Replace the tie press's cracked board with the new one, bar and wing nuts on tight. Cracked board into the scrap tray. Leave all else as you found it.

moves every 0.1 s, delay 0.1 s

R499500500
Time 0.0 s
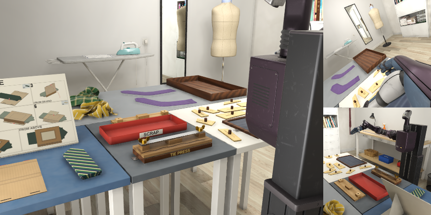C517 R631536572418544536544509589081t513490603i518589604m503590605r489590602l476588586e695540484

B500501503
B498505512
R498499499 B496509524
B494514537
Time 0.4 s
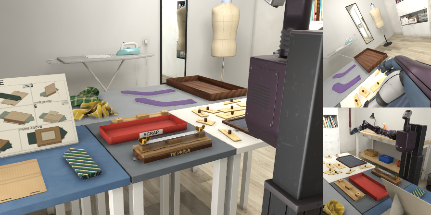C517 R628537572417543534542510590081t513490603i518589604m503590605r489590602l476588586e694540485

B493518548
B491521558
B490524566
B488527572
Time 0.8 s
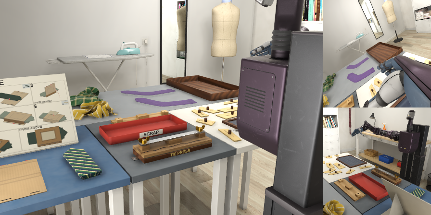C517 R599536570413544522528510595081t513490603i518589604m503590605r489590602l476588586e679540493

B487528576
B487529580
B487529579
B487528577
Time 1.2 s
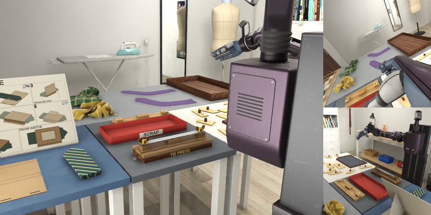C517 R557536559410544502506509599081t513490603i518589604m503590605r489590602l476588586e653540503

B488527574
B489525568
B490523561
B492519552
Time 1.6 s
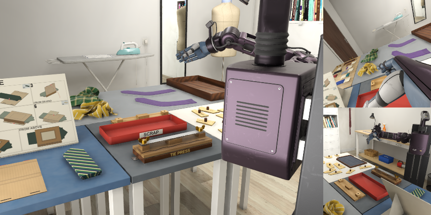C517 R521536541412544483485510598081t513490603i518589604m503590605r489590602l476588586e626540506

B494515542
B496511529
B498506516
hold
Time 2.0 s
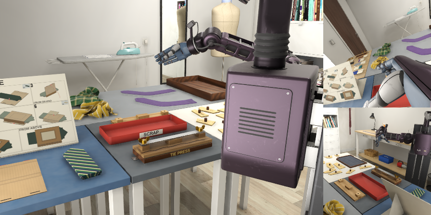C517 R504536528414544473475509596081t513490603i518589604m503590605r489590602l476588586e610540505

hold
hold
hold
hold
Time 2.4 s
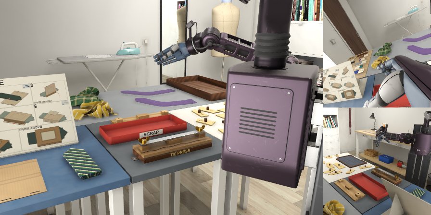C517 R503536528414544473474510596081t513490603i518589604m503590605r489590602l476588586e609540505

hold
R499500497497500501500
R498501493490500503500
R497502487482500505500
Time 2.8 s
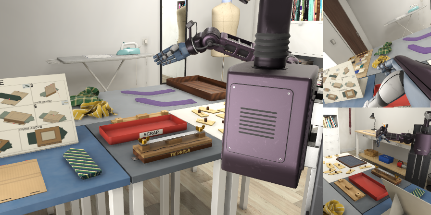C517 R503536527414542471474512596081t513490603i518589604m503590605r489590602l476588586e609540505

R496503483474501508500
R497503480465502510500
R498502480456504511500e509493496
R500501481447506511500e511493494
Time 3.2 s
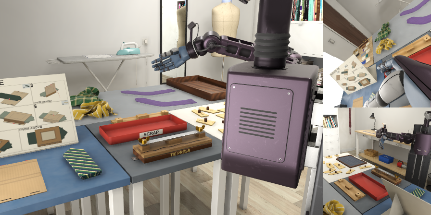C517 R502537520409516461472547584081t513490603i518589604m503590605r489590602l476588586e611538503

R503501485440510512500e512493493
R506503492433514512500e514492491
R509504500426518512500e515492490
R513508509420521511500e515492489
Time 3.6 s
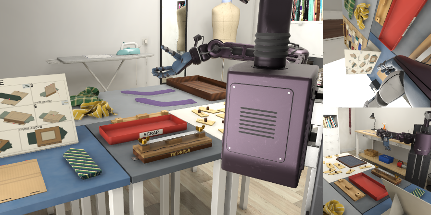C517 R503536516406474478468589534081t513490603i518589604m503590605r489590602l476588586e616535500

R518514517417525512500e516495488
R523521523415529513500
R528529525415532514500
R533536525416534515500
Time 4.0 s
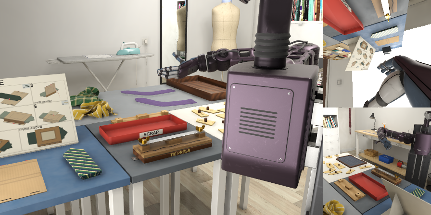C517 R513543527422477558440555441081t513490603i518589604m503590605r489590602l476588586e622532495

R538542522419537516500
R541546517424538516500
R542549510430539516500
R540547503438538516500e513499486
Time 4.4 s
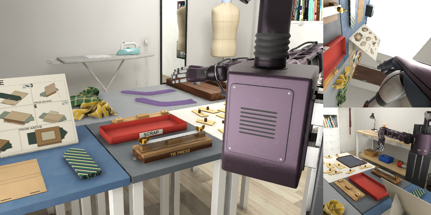C517 R531564536459548578409473469081t513490603i518589604m503590605r489590602l476588586e629532489

R537543497446537514500e512499487
R533538493454534512500e509500489
R527532491462529510500e508501491
R521525491472523507500
